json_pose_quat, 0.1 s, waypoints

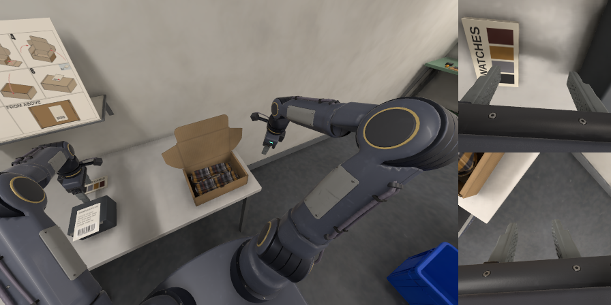R 405 -396 163, 18 1 -98, 69 -71 12, 43. L 611 360 54, -1 17 -98, -100 0 1, 86. Base. Camera 43 -36 665, 60 -30 -74, -45 -90 0
{"right": {"position": [0.405, -0.396, 0.163], "rotation": [0.031, 0.921, 0.379, 0.084], "gripper": 0.043}, "left": {"position": [0.611, 0.360, 0.054], "rotation": [0.059, -0.704, 0.705, 0.065], "gripper": 0.086}, "base": [0.000, 0.000, 0.000]}

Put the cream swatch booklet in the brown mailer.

{"right": {"position": [0.405, -0.396, 0.162], "rotation": [0.032, 0.921, 0.379, 0.086]}, "left": {"position": [0.645, 0.360, 0.041], "rotation": [0.059, -0.703, 0.705, 0.065]}}
